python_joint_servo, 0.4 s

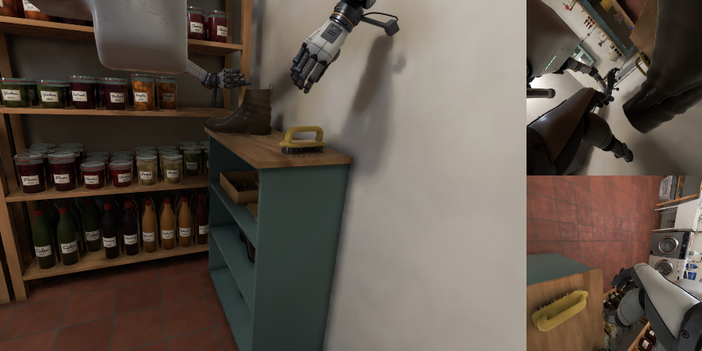R joints 81 56 -83 89 -68 106 -11, 386 -209 1008, 1 63 -77, -79 -47 -40, 48, tips 14 16 124, 21 78 125, 4 79 125, -12 79 122, -27 81 109. L joints -12 69 -11 76 -9 82 -30, 390 305 1006, 84 -53 7, 53 85 1, 96, tips 15 12 123, 21 -106 124, 4 -106 125, -13 -107 122, -28 -104 102. Torso joints 631. Camera -22 -865 982, 39 88 -29, 92 -39 6
right.servo_j([1.418, 0.974, -1.440, 1.546, -1.185, 1.847, -0.195])
right.gripper.move(0.048)
right.move_thumb(0.014, 0.016, 0.124)
right.move_index(0.021, 0.078, 0.125)
right.move_middle(0.004, 0.079, 0.125)
right.move_ring(-0.012, 0.079, 0.122)
right.move_little(-0.027, 0.081, 0.109)
left.servo_j([-0.208, 1.204, -0.190, 1.320, -0.152, 1.438, -0.532])
left.gripper.move(0.096)
left.move_thumb(0.015, 0.012, 0.123)
left.move_index(0.021, -0.106, 0.124)
left.move_middle(0.004, -0.106, 0.125)
left.move_ring(-0.013, -0.107, 0.122)
left.move_little(-0.028, -0.104, 0.102)
torso.move(0.631)

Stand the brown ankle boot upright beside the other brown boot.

right.servo_j([1.410, 0.981, -1.455, 1.482, -1.105, 1.845, -0.060])
right.move_thumb(0.014, 0.015, 0.124)
right.move_index(0.021, 0.078, 0.126)
right.move_ring(-0.012, 0.080, 0.122)
left.servo_j([0.063, 1.004, -0.357, 1.067, -0.337, 1.541, -0.538])
left.move_thumb(0.015, 0.010, 0.124)
left.move_index(0.021, -0.103, 0.125)
left.move_middle(0.004, -0.104, 0.125)
left.move_ring(-0.013, -0.104, 0.122)
left.move_little(-0.028, -0.103, 0.103)
torso.move(0.634)
